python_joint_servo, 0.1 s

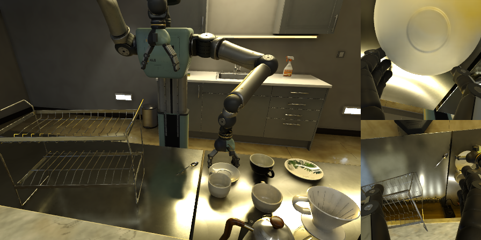R joints 140 2 -103 99 -70 47 100, 406 67 1341, 0 0 -100, 0 100 0, 126, tips 0 -75 145, 23 74 147, 0 74 147, -23 74 147. L joints 68 62 -97 100 -65 -15 -128, 446 366 900, 0 0 -100, 28 -96 0, 101, tips 0 60 145, 23 -60 147, 0 -59 147, -23 -59 147. Torso joints 893. Camera 1247 318 1477, -90 -17 -41, -19 98 0
right.servo_j([2.443, 0.043, -1.791, 1.735, -1.222, 0.828, 1.745])
right.gripper.move(0.126)
right.move_thumb(0.000, -0.075, 0.145)
right.move_index(0.023, 0.074, 0.147)
right.move_middle(0.000, 0.074, 0.147)
right.move_ring(-0.023, 0.074, 0.147)
left.servo_j([1.186, 1.082, -1.696, 1.744, -1.131, -0.255, -2.242])
left.gripper.move(0.101)
left.move_thumb(0.000, 0.060, 0.145)
left.move_index(0.023, -0.060, 0.147)
left.move_middle(0.000, -0.059, 0.147)
left.move_ring(-0.023, -0.059, 0.147)
torso.move(0.893)

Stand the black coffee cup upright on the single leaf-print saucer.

left.servo_j([1.188, 1.076, -1.694, 1.732, -1.132, -0.251, -2.246])
left.move_thumb(0.000, 0.059, 0.145)
left.move_index(0.023, -0.059, 0.147)
